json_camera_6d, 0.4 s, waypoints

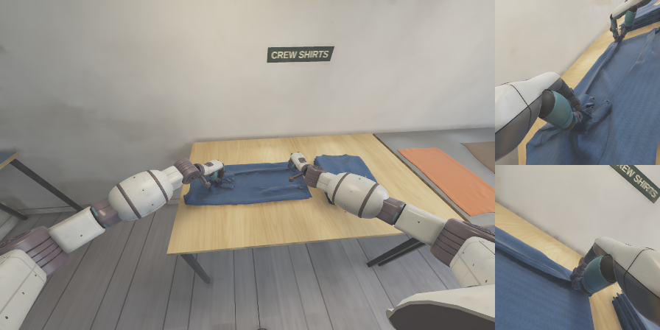R 260 7 979, -5 29 95, -7 -95 29, 0, tips 20 48 154, 32 60 154, 5 61 154. L -153 73 902, 10 57 82, -50 74 -45, 0, tips 21 -53 151, 29 -71 154, 6 -68 152. Base. Head -5 45. Camera 745, 0 -71 -71
{"right": {"position": [0.260, 0.007, 0.979], "rotation": [-0.996, 0.057, -0.069, -0.074, -0.954, 0.289], "gripper": 0.000, "thumb": [0.020, 0.048, 0.154], "index": [0.032, 0.060, 0.154], "middle": [0.005, 0.061, 0.154]}, "left": {"position": [-0.153, 0.073, 0.902], "rotation": [0.859, 0.366, -0.359, -0.502, 0.739, -0.449], "gripper": 0.000, "thumb": [0.021, -0.053, 0.151], "index": [0.029, -0.071, 0.154], "middle": [0.006, -0.068, 0.152]}, "base": [0.000, 0.000, 0.000], "head": [-0.089, 0.786]}

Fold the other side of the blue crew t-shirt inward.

{"right": {"position": [0.260, 0.007, 0.978], "rotation": [-0.996, 0.056, -0.069, -0.073, -0.955, 0.289], "gripper": 0.000, "thumb": [0.024, 0.076, 0.143], "index": [0.028, 0.043, 0.147], "middle": [0.006, 0.054, 0.150]}, "left": {"position": [-0.151, 0.074, 0.900], "rotation": [0.859, 0.365, -0.359, -0.502, 0.739, -0.450], "gripper": 0.000, "thumb": [0.025, -0.071, 0.143], "index": [0.029, -0.056, 0.148], "middle": [0.007, -0.065, 0.151]}, "base": [0.000, 0.000, 0.000], "head": [-0.089, 0.785]}
